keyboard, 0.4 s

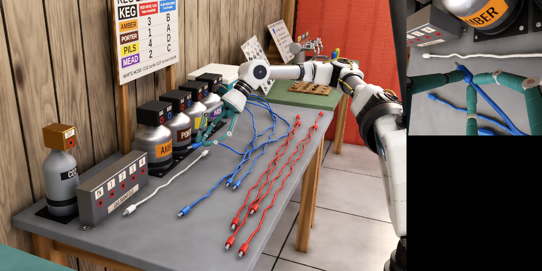R 2 534 1257, -59 72 -36, 62 69 37, 13, tips 0 -23 200, 8 0 195, -8 0 195. Base. Camera 643, 0 37 93, 100 0 0

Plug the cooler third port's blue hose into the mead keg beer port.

> d34 r25 w79 e12 j2 x1
